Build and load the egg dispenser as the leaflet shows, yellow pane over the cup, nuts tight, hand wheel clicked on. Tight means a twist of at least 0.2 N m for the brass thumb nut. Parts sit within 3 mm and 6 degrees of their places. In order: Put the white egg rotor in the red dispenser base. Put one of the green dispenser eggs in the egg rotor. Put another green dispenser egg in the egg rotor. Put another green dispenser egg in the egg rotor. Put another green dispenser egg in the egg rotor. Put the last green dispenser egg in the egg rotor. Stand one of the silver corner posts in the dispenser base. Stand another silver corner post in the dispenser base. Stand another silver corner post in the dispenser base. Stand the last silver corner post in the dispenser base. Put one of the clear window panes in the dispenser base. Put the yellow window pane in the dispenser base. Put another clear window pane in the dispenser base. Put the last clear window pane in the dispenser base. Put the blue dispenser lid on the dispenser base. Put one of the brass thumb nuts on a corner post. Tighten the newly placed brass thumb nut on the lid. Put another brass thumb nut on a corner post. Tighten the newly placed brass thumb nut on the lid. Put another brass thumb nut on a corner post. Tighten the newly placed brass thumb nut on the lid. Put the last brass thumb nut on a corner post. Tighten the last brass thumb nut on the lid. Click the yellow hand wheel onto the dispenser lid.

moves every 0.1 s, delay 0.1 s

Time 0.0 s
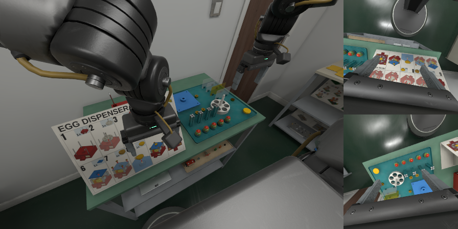C547 R578572358500600500407500463110e613490307 L490580295500600500407500463110e431491283

hold
R500498500 L500498500
R500494500e500494500 L500494500e500495500
R500488500e500488500 L500489500e500488500
R500482499e500482501 L500483499e500482501
R500478499e500478500 L500478499e500478500
R499473500e499475499 L500472499e499475498
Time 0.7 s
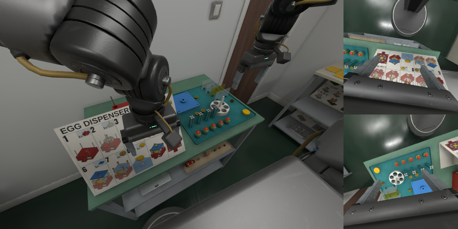C547 R578572358500600500407500463110e613490307 L490580295500600500407500463110e431491282

R499471500e498475498 L500471500e499474497
R500474500e499477499 L499475500e500476499
R500478499e500478500 L499478500e500478500
R500479500e500478500 L500479500e500478500
R500479500e500478500 L500479500e500478500
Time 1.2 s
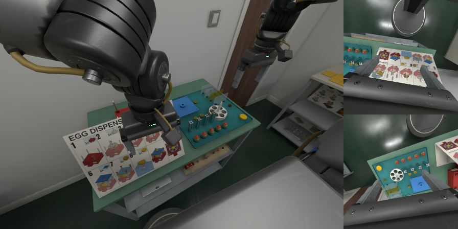C547 R578570358500600500407500463110e613489306 L490578295500600500407500463110e431491282

R500477500e500478500 L500477500e500478500
R500478499e501478500 L500478499e500478501
R500478499e500478500 L500477499e500478500
R500479500e500478500 L500479500e500478500
R500478500e500478500 L500478500e500478500
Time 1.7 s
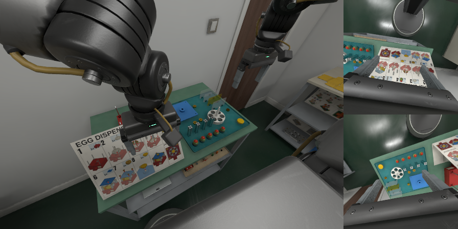C547 R578570358500600500407500463110e613488306 L490578295500600500407500463110e430489282

R499477500e500477500 L500478500e500477500
R499477500e500477500 L500477500e500477500
R500477499e500478500 L499477500e500478500
R500478499e500479500 L500478500e500479501
R500478500e500478500 L500478500e500478500
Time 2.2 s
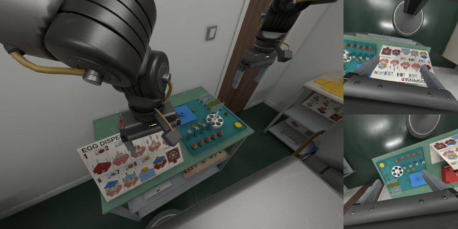C547 R578570358500600500407500463110e613489306 L490578295500600500407500463110e431490282

R500478500e500478501 L500479499e500478500
R500479500e500478501 L500479500e500478500
R500482500e501480502 L500482500e500480502
R500488500e502484502 L500487500e501485503
R500493500e501492502 L499494499
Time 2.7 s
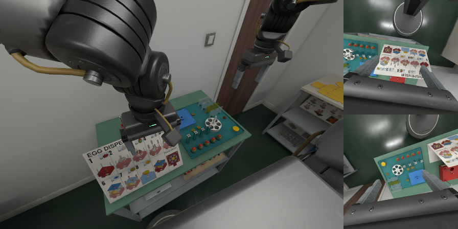C547 R578571358500600500407500463110e613489306 L490579295500600500407500463110e431491282

hold
hold
R499499500
hold
hold
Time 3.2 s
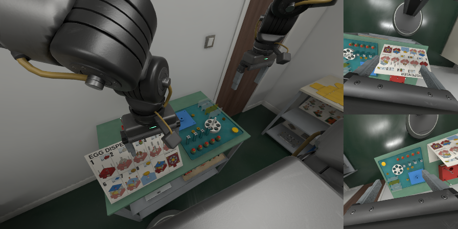C547 R578572358500600500407500463110e613490307 L490580295500600500407500463110e431492283

B500500502
B500500511
R500500500 B500500526
R498500500 B500500542
R496499501 B500500555
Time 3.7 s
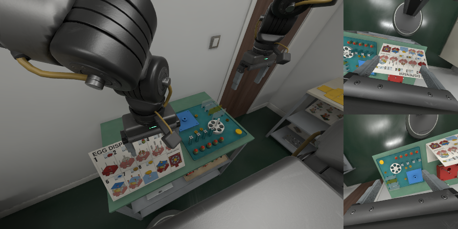C547 R578572358500600500407500463110e614490305 L490580295500600500407500463110e431492284

B500500565
B500500572
R498499499 L498499499 B500500574
B500500572
B500500568
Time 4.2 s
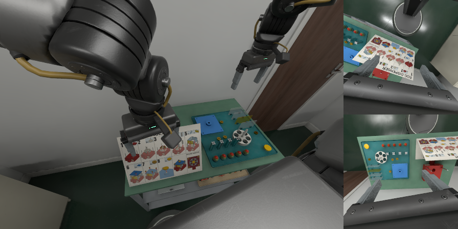C547 R577572358500600500407500463110e615490304 L490580295500600500407500463110e432491284

R501500499 L501500499 B500500561
B500500549
B500500535
R502500499 B500500519
L503499500
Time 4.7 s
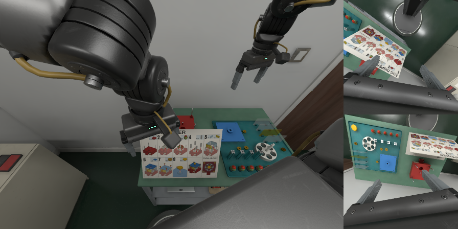C547 R578572358500600500407500463110e614490306 L490580295500600500407500463110e431491283

R504500498
R503500499
hold
hold
hold
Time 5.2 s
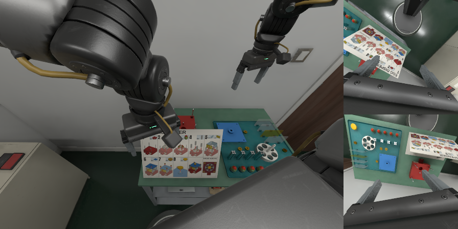C547 R578572358500600500407500463110e613490307 L490580295500600500407500463110e430491283

R499500500500500500460 L492500499500498500500
R500500499500500500460 L485500499500496500500
R501500499500500500460 L470500498500492500500
R500499500500500500460 L455500498500489500500
R498499500500500500460 L443499497500486500500
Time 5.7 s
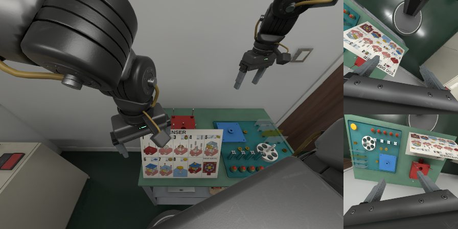C547 R578572358500600500407500463078e612490307 L482580294500600500410500456110e425492282

R497499500500500500466 L437499497500485500500
L436500496500484500500
L437500496500484500500e446504473
L439500496500484501500e449505470
L439499497500484501500e452506467
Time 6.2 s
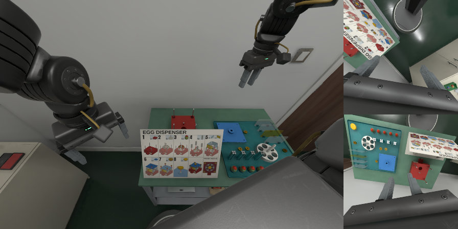C547 R578572358500600500407500463037e614490307 L452580293501600500424501435110e398494273

L438500497499484501500e457503462
L436500497499484500500e462499458
L437499496500485500500e466501459
L438499496500485501500e471500459
L442499497500485501500e476502463
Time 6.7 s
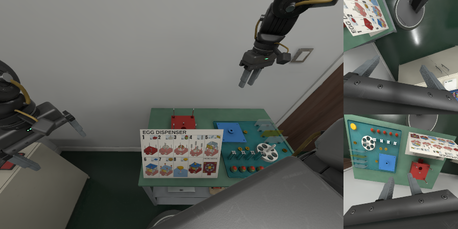C547 R578572358500600500407500463037e614490307 L422580292501600500444500417110e377496254

L448499498500486501500e480504469
L461499499500489501500e487501477
L474500499500493501500e496495485
L488500500e501494492
hold
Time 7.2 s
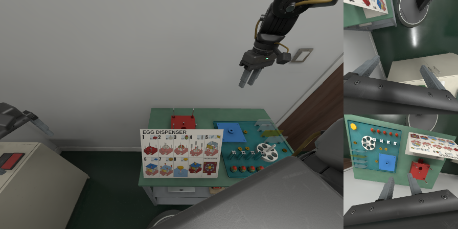C547 R578572358500600500407500463037e614490307 L402580291501600500460500408110e368496241

hold
L501499501
hold
hold
hold
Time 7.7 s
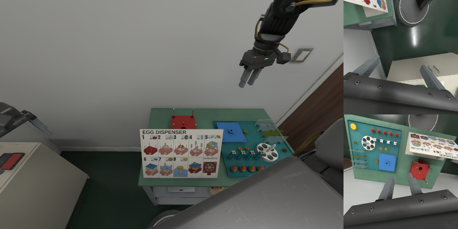C547 R578572358500600500407500463037e613490307 L401580291500600500461500408110e369495240

R499499499
hold
hold
R500500500
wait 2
R501500500
R503500500501501500500
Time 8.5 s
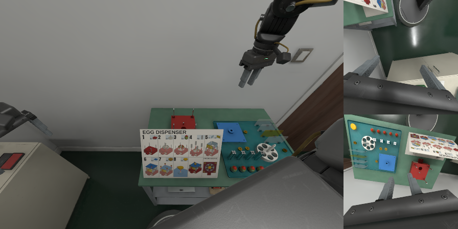C547 R578572358500600500407500463037e613490307 L401580291500600500461500408110e369495240

R508499502501502500500
R515498503502503500500
R522497504503505501500e510500489
R528498504504507501500e514500485
R535498504504508501500e516502482
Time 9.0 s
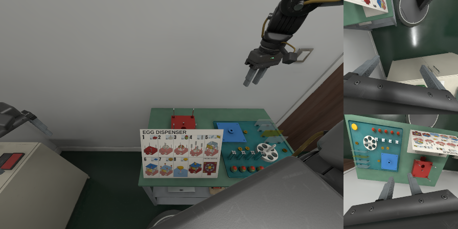C547 R584571359499600503405500468037e616491304 L401580291500600500461500408110e369495240

R541499503505509501500e520506480
R546500502505510501500e522508478
R549503500505511502500e524510477
R554507498505512502500e525513475
R556512494504512502500e526517474
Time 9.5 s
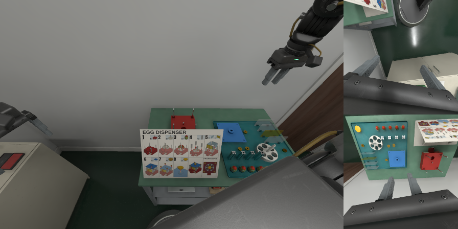C547 R605571360497599511401499484037e626494294 L401580291500600500461500408110e369495240

R558517491504512502500e527521474
R557523488503512502500e527525475
R554530486503512503500e526528477
R551536485501511503500e524531479
R546541483500510503500e522533483
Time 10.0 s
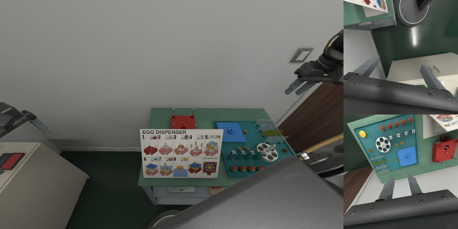C547 R630580356495598518400495502037e639505282 L401580291500600500461500408110e369495240

R541547483499509502500e521537486
R535551483499507502500e519539489
R528553483498506502500e516540492
R522554484497504502500e512538497
R516554486496503501500e509537502
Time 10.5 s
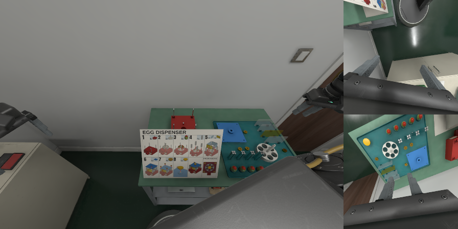C547 R650606347492598517402489517037e649523275 L401580291500600500461500408110e368495240

R511553488495501500500e507536505
R506550491496500500500e505534506
R503547493496498499500e503532508
R501543494496498498500e500528512
R500537496496497498500e498524514
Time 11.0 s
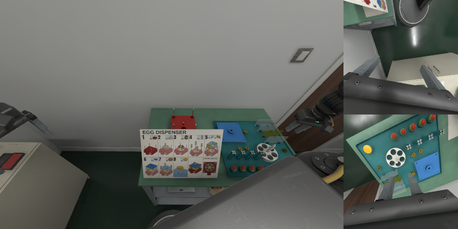C547 R655631342492599510402490518037e652540277 L401580291500600500461500408110e368496240

R500533498496496497500e498520514
R499528499496496497500e498517514
R499523500497496497500e496514513
R500519501497496497500e496512512
R501515502498496497500e496510511
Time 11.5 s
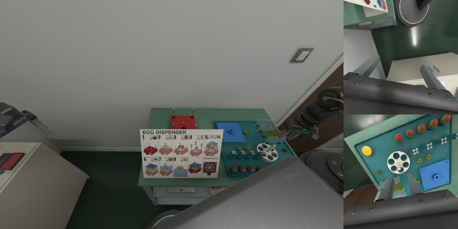C547 R655646341495600503401495512037e651550283 L401580291500600500461500408110e369495240

R501512501498497497500e496508509
R501509501499497497500e498505507
R501507501e498503504
R501504501499499499500e498502504
hold
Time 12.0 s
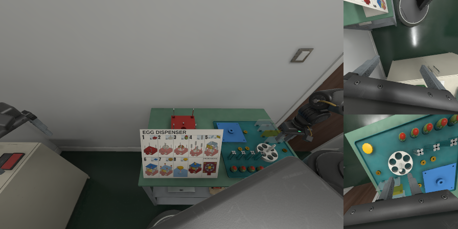C547 R655651342499600500400499507037e650553288 L401580291500600500461500408110e369495240

hold
hold
R500500500500498499500
R500502500500495499500
R500503500500490500500
R500505500500485500500
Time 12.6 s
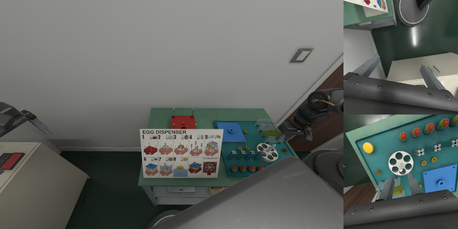C547 R655651342500600500400500506037e649553289 L401580291500600500461500408110e369495240

R500506500501482500500
R500507500501480500500
R500507499500480500500
R500507500500479500500
R500507500500479500500
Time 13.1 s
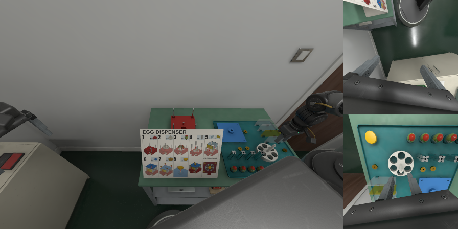C547 R655654342500600500403500475037e649553290 L401580291500600500461500408110e369495240

R500507500500480500500
R500507500500481500500
R500506500501483500500
R500504500501487500500
R500502499500492500500
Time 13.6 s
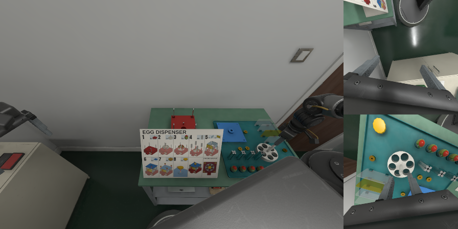C547 R655658342500600500417500444037e648554291 L401580291500600500461500408110e369495240

R500501499500496500500
hold
R500500500
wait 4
R500504500
R499510500
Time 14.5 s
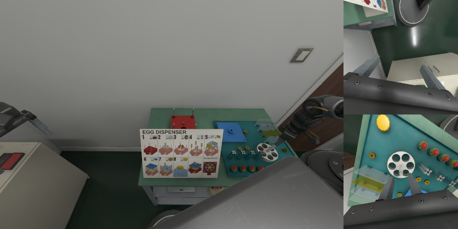C547 R655659342500600501421500438037e648554291 L401580291500600500461500408110e369495240

R499521500499500500500
R499529500
R500533500
R500530500
R500522500
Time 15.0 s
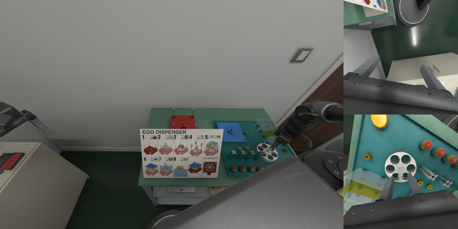C547 R655669342500600500421500438037e646557298 L401580291500600500461500408110e369495240

R500514499
R500506499
R500502499
hold
R500500500500500500464
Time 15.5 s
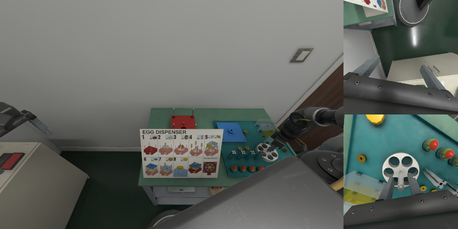C547 R655676342500600500421500438037e644559301 L401580291500600500461500408110e369495240

hold
hold
hold
hold
hold
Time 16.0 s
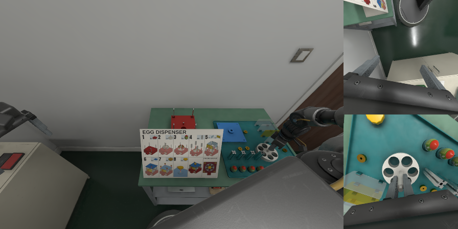C547 R655676342500600500421500438014e644559301 L401580291500600500461500408110e369495240

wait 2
R496496504
R491492509
R482485519
R475480527
R467478534e490495518
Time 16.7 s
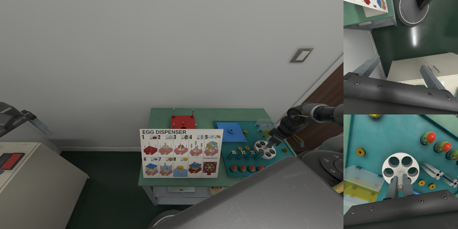C547 R651672347500600500421500438013e643559302 L401580291500600500461500408110e368495240

R461479537
R457479539500499499500
R456481535
R454481535500499500500
R454482533
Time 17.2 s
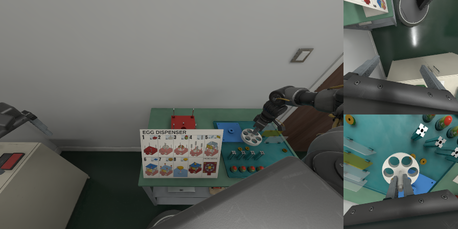C547 R631662365501600500422501438013e637558313 L401580291500600500461500408110e369495240

R453481531
R452481529
R449480527
R448481525500499500500
R447480523e470492526
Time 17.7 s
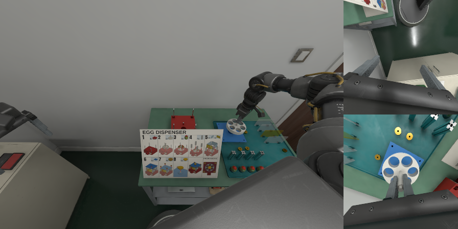C547 R608653379500600500422500437013e625557326 L401580291500600500461500408110e369495240

R448481520e468490525
R447480518
R445480515
R444481512500499500500e465489520
R444481510e462485520 Le501500500
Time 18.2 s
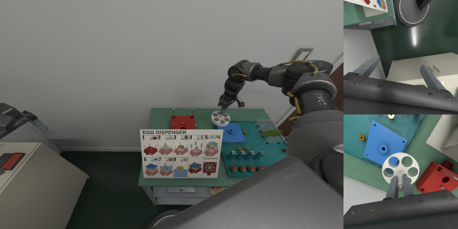C547 R582644389500600500423500437013e610553338 L401580291500600500461500408110e368496240

R444481508e462482518
R442481506e461482516
R442481504e460484514
R442484502500499500500
R441490499
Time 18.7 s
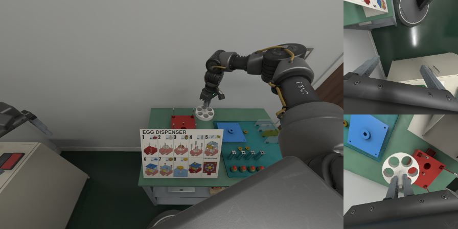C547 R554634393501600500423501436013e591545347 L401580291500600500461500408110e369495240

R441499497e454497510
R448515496e457505508
R456530496e461515506
R468542495500499501500e469526504
R478542497e478530502 Le499500499
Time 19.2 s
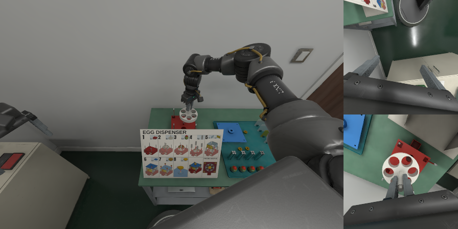C547 R529641391501600500424500435013e570546352 L401580291500600500461500408110e369495240

R489534498
R496524499
R499508500
R500503499
hold
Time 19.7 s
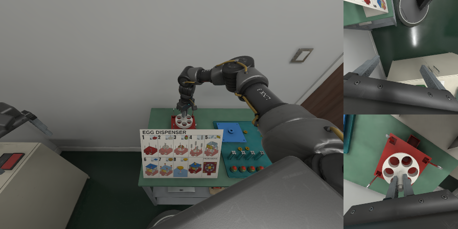C547 R524653391500600500424500435013e563556352 L401580291500600500461500408110e369495240

hold
hold
hold
hold
hold
R500503500
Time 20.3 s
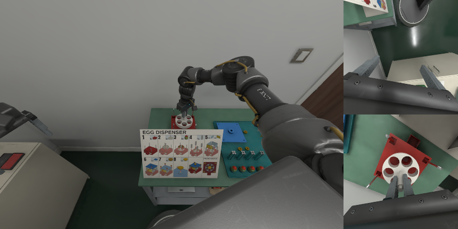C547 R524653391500600500424500435013e563557352 L401580291500600500461500408110e369495240

R499507500
R499509500
R499507500
hold
hold
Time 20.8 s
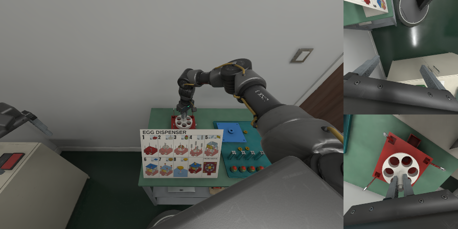C547 R524657391500600500424500435013e562559352 L401580291500600500461500408110e369495240

hold
R500504500
R500508500
R500511500
R500510500500500499521
R500507500
